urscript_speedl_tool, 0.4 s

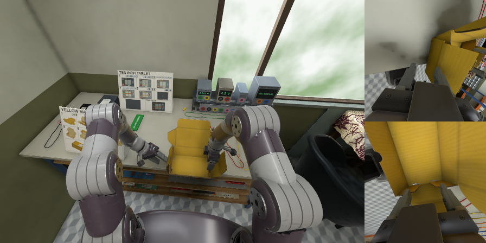R 147 715 398, -5 100 2, 11 -1 99, 76. L -114 733 411, 60 80 -5, 79 -60 -10, 50. Base. Camera 792, 0 72 69, 100 0 0

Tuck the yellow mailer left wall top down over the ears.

speedl(in_tool([0.000, 0.000, 0.000, 0.00, 0.00, 0.00]), a=5) # right
rq_move(49) # right
speedl(in_tool([-0.001, 0.049, 0.028, -0.18, -0.01, -0.01]), a=5) # left
rq_move(120) # left
set_base([0.000, 0.000, 0.000])
